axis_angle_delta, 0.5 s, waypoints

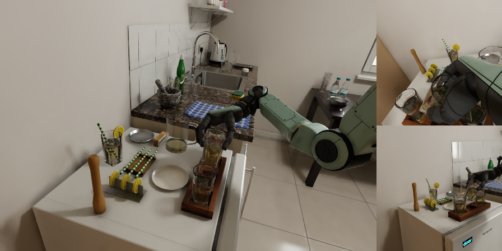R 476 -175 153, -1 80 -59, 100 1 0, 55, tips 20 16 149, 27 90 150, 5 91 150, -17 82 145. Camera 407 459 527, 22 -87 -45, -95 -29 9

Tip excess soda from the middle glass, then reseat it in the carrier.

position: 0.0 0.0 0.1; gripper: 4.0; thumb: 0.2 2.1 -0.3; index: 0.0 -1.3 -0.2; middle: 0.0 -0.8 -0.2; ring: 0.0 -0.1 0.0
